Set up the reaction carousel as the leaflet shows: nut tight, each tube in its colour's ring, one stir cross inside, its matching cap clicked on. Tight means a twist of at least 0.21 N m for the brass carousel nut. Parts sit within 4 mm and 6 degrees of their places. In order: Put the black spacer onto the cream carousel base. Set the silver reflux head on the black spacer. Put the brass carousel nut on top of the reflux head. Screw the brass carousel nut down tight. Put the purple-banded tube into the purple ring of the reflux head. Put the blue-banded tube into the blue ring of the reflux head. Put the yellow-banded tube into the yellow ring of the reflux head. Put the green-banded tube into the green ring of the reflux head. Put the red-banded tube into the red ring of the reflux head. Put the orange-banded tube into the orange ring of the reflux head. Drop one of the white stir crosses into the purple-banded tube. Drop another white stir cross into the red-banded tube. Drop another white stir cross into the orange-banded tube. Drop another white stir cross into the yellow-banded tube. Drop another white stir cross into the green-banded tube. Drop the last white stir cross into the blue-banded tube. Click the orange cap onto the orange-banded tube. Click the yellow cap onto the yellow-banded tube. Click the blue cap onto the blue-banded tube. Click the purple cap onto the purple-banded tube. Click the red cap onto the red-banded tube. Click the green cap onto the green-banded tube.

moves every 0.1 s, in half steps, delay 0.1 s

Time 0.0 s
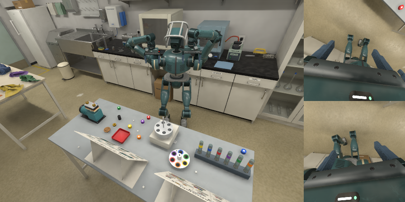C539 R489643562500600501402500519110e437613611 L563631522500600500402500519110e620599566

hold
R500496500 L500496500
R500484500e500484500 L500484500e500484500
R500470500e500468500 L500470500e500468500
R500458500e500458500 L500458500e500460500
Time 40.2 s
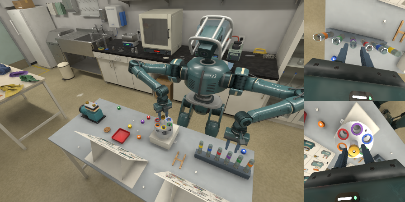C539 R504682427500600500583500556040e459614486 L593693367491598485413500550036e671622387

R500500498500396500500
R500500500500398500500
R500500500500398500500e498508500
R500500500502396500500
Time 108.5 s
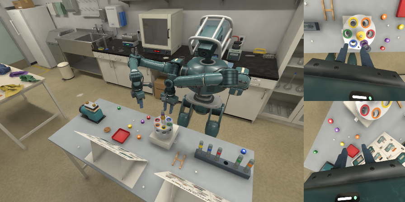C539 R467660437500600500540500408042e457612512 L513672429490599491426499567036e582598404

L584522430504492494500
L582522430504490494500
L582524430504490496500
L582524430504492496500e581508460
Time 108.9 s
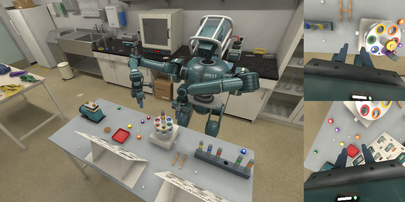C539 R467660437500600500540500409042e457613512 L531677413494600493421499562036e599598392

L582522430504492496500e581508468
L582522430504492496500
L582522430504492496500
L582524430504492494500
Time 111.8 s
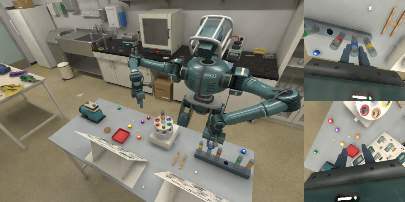C539 R467660437500600500540500408042e457612512 L570697380500600500413500550023e641613378

L496394502500516500500e515456518
L496392504500520498500e509454520
L486392514500522498500e497456520
L475396523500524500500e484460518
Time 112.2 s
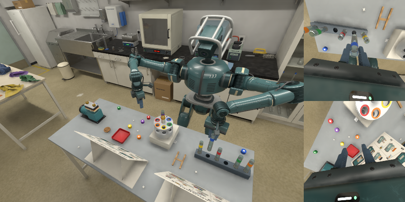C539 R467660437500600500540500409042e457612512 L570677380500600500419500559023e644606381

L459408539500524500500e468460515
L447424553500522500500e448462515
L434446564500522500500e434466514
L426464572500522500500e422472516
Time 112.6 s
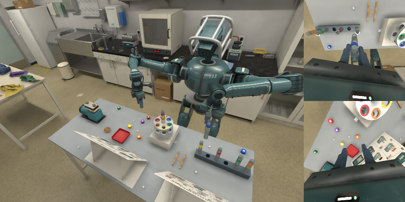C539 R467660437500600500540500409042e457612512 L560655390500600500432500574023e633595386

L422482576500522500500e415480518
L420496578500524500500e411488520
L420502578500524502500e411492524
L420504578500522502500e411496530
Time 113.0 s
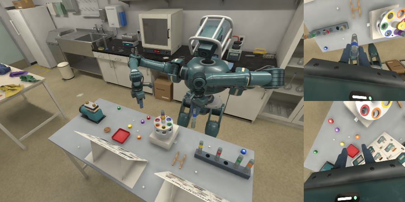C539 R467660437500600500540500409042e457613512 L545651405501600500445501583023e618592389

L420504578500522500500e411500534
L420506578500522500500e411504540
L422512576500522502500e415510544
L428520570500522502500e423516544
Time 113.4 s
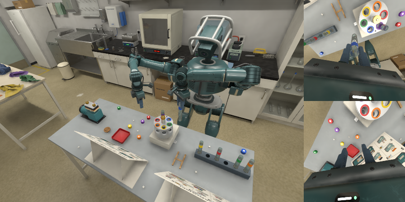C539 R467660437500600500540500409042e457612512 L525653425501600500462500592023e593593400

L449528553500518502500
L469532531500512502500
L488522512
L496508502500502500500
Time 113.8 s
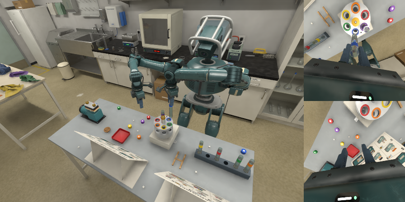C539 R467660437500600500540500409042e457613512 L516658435500600500472500596023e585596404

hold
hold
L490504494
L482508490
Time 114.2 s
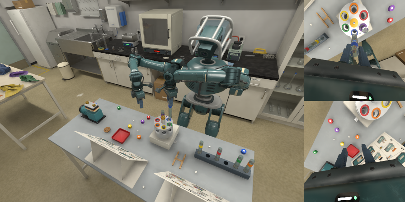C539 R467660437500600500540500409042e457613512 L515659435500600500473500596023e584597404

L486510492
L494512498
L500510500
L502510500
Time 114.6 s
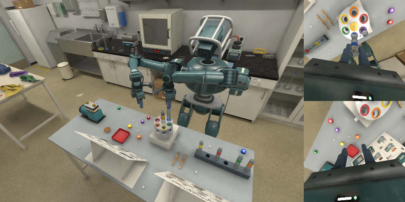C539 R467660437500600500540500409042e457613512 L513662434500600500473500596023e582599405

L500510498
L500510500
L500508500
hold
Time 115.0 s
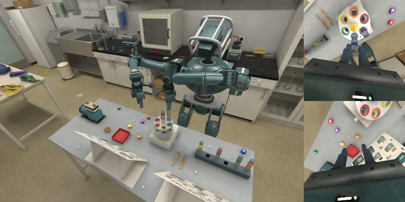C539 R467660437500600500540500409042e457613512 L513664434500600500473500596023e582599404

hold
hold
L500518502
L500540502
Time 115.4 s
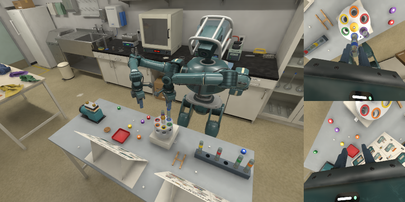C539 R467660437500600500540500409042e457613512 L513664434500600500473500596023e581600404

L500548502
L500544500e492514498
L500530500e496508498
L500518500e498506498
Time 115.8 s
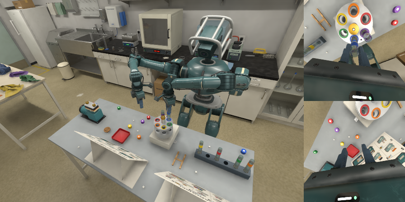C539 R467660437500600500540500409042e457613512 L513674434500600500473500596023e580603403

L500510500e498504500
L500510500e498504500
L500510500
L500510500
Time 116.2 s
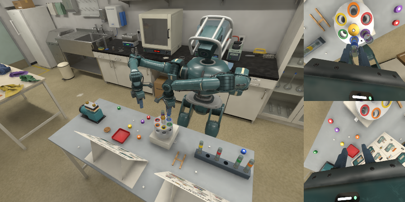C539 R467660437500600500540500409042e457613512 L513677434500600500473500596023e579604403

L500506500
hold
hold
L500514500
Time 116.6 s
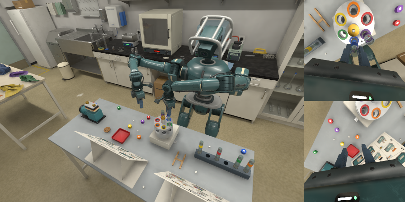C539 R467660437500600500540500409042e457613512 L513678434500600500473500596023e579605403

L500526500
L500526500
L500518500
L500510500
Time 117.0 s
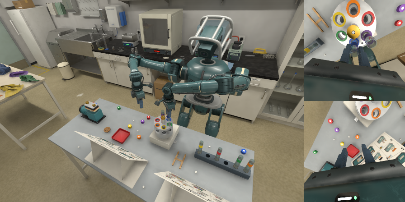C539 R467660437500600500540500409042e457613512 L513683434500600500473500596023e578607403

hold
hold
R500500500500500500494 L500502500500500500513
hold
hold
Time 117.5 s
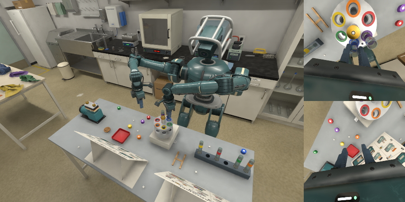C539 R467660437500600500540500409037e457613512 L513683434500600500473500596026e578607402

hold
L500488500
L500468500
L506452496500498500500
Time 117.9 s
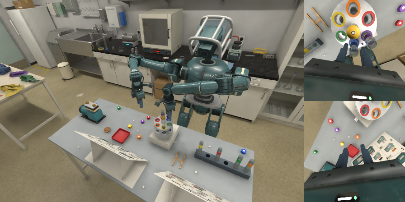C539 R467660437500600500540500409036e457613512 L513682434500600500473500596036e579606403

L518450487500494500500
R512504492500502500500 L539462469500490500500e545468479
R537512479500506500500 L561482452502484500500e563472464
R563518466500508500500 L576500440502482500500
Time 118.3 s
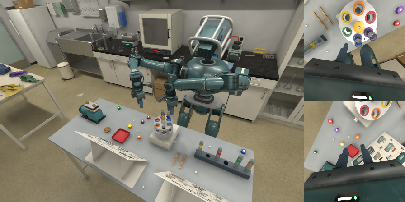C539 R469661436500600500539500408036e457611509 L519673429500600500468500595036e588600398

R581524454500510500500e512472440 L582510436500482500500
R591528448500510500500e518470426 L582514438500482498500
R595528449500510500500e522474421 L582516438500482498500
R595528449500512500500e526480417 L582516436500482500500
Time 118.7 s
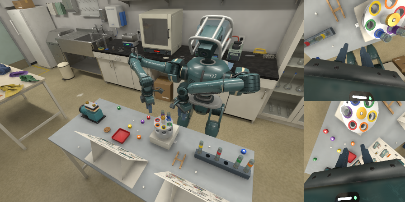C539 R484666427500600500533500406036e460607498 L534674417500600500456500590036e602599390

R593526449498512500500e532482415 L582514438500480500500
R594528447498512500500e538486413 L582514438500480498500
R594528447498512498500e546490411 L580514438500482498500
R596528447500512498500 L580516436500482500500
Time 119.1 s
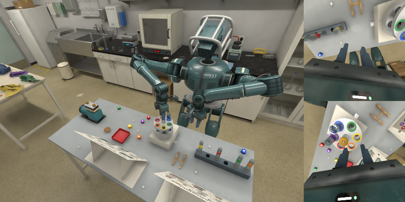C539 R508673414499600500523501403036e469602474 L554678401500600500442500581036e626600383

R595528449500512500500 L582516436500482500500
R593528449498510500500 L582516438500482498500e586518500
R594528447498510500500 L582516438500480498500e582518506
R594526447498512500500 L580514438500480498500e582522508
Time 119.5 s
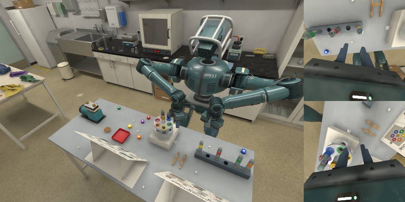C539 R529679403500600501515501401036e484604455 L572682387500600500431500573036e646605383

R596526447498512500500 L580514438500482500500e582538508
R591532448498512498500 L582516438500482500500e582546512
R587540450498510498500 L582518438500482498500e576554514
R571544460498508500500 L578520438498482498500e566554516
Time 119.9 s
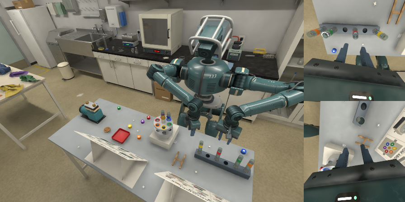C539 R547685393500600500507501400036e497607444 L587684375499600501423499563036e660611384

R545544475500508500500 L574528440498482500500
R520534489 L559534452500484500500
R506516494498502500500 L537536471500488498500e522530507
L518530487498492498500e508524500
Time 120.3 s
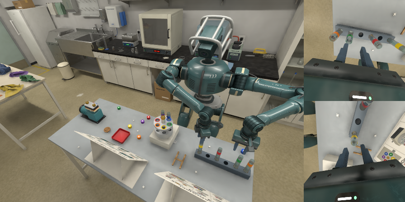C539 R558694387500600501501501400036e508614437 L604691361499600501414499551036e673623388

Le504512500
hold
hold
L500500500
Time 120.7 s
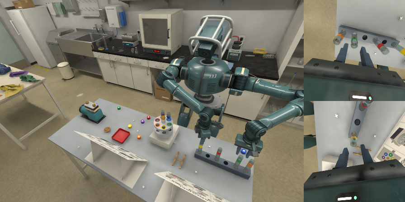C539 R558694387500600500501500400036e508614437 L605694360500600500413500549036e674624388

R506510500
R514530500
R514544500
R506548500
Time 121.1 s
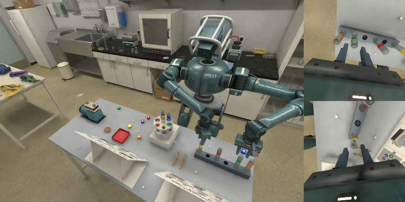C539 R560698387500600500501500400036e510617435 L605694360500600500413500549036e674624388

R502536500
hold
R500502500
hold
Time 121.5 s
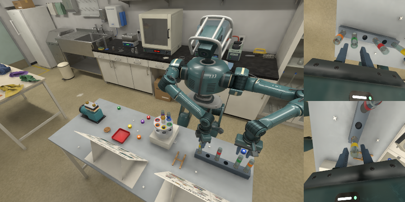C539 R561704387500600500501500400036e510619434 L605694360500600500413500549036e674624388

hold
R498500500500500500481
hold
hold
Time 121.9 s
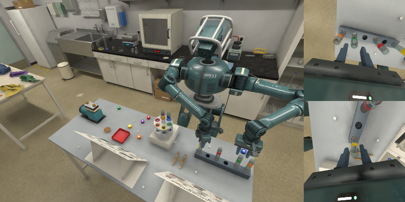C539 R560704387500600500501500400023e510619434 L605694360500600500413500549036e674624388

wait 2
R500500500500500500492
R500486500
R500464500
R498438500
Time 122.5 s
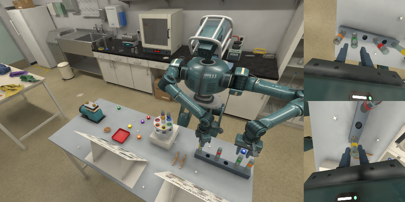C539 R560703387500600500501500400023e510619435 L605694360500600500413500549036e674624388

R496414502500504500500
R484404508500506500500
R463406519502508500500
R443416528502510498500
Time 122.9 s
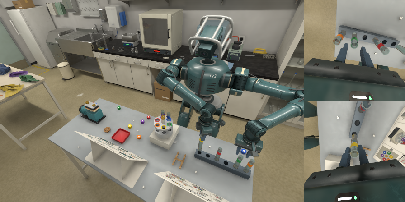C539 R559686387500600500499500400023e507609439 L605694360500600500413500549036e674624388

R429430534500510500500
R421442540500510500500
R415452542502510500500
R409458544502510500500
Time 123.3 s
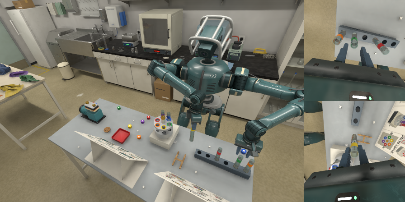C539 R542669396500600499490500400023e490598453 L605694360500600500413500549036e674625388

R407462543502510500500
R409464546500510500500
R409466546500510500500
R407470543502510500500
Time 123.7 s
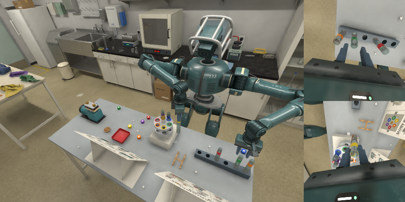C539 R521660406500600499483499402023e477596469 L605694360500600500413500549036e674625388

R407476543502510502500e458498571
R423492538502508502500e468502559
R449512525500506500500
R474520513500504500500
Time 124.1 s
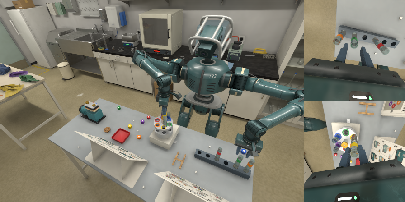C539 R503657414500600500476500403023e469597482 L605694360500600500413500549036e674625388

R490512504
hold
hold
hold
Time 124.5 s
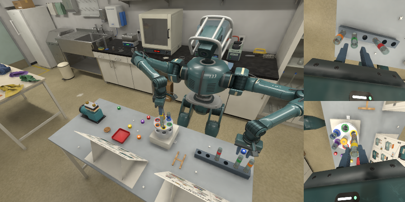C539 R501659415500600500475500403023e468598483 L605694360500600500413500549036e674625388

R510504498
R518506496
R514508498
R504510500
